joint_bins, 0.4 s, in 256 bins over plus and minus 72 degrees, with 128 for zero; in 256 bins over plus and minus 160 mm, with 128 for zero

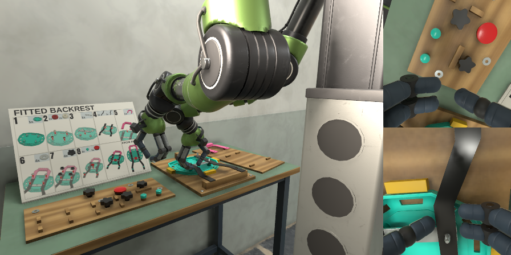R joints -43 15 59 -31 -104 -47, 415 10 37, 0 -5 -100, -2 100 -5, 24, tips 0 -21 130, 12 20 131, -12 20 131. L joints -13 -24 113 -28 -54 -137, 379 199 114, 6 2 -100, 93 35 6, 14, tips 0 16 130, 12 -15 130, -12 -15 130. Torso joints 813. Base. Camera -286 511 355, 81 -56 -19, -57 -82 0

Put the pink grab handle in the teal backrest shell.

138 121 150 133 115 133 51 128 128 128 128 128 128 128 128 128 128 128 134 130 123 125 29 128 128 128 128 128 128 128 128 128 128 128 128 128
